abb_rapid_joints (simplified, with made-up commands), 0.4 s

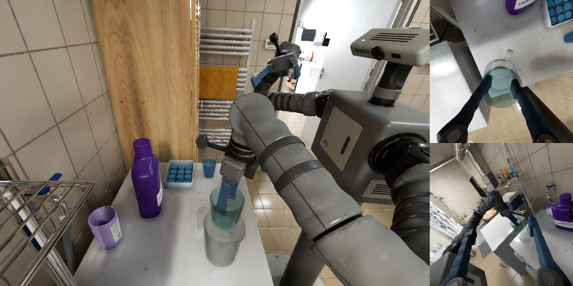R joints 68 44 -14 142 -108 81 27, 342 -54 499, 35 91 -21, 84 -41 -37, 124. L joints 92 55 -73 117 -128 124 -4, 473 238 233, 13 -5 -99, -40 -92 0, 46. Camera 499 613 627, 3 -86 -50, -100 -6 5
T_ROB_R: MoveAbsJ [68.1,43.6,-13.6,142.4,-108.4,81.0,27.1], v10, fine, tool0;
T_ROB_R: g_MoveTo 124.0;
T_ROB_L: MoveAbsJ [92.5,55.1,-73.5,117.4,-128.3,123.8,-3.9], v10, fine, tool0;
T_ROB_L: g_MoveTo 46.3;

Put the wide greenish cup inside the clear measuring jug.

T_ROB_L: MoveAbsJ [83.7,56.4,-74.7,120.1,-131.7,115.8,0.7], v150, fine, tool0;
T_ROB_L: g_MoveTo 51.2;
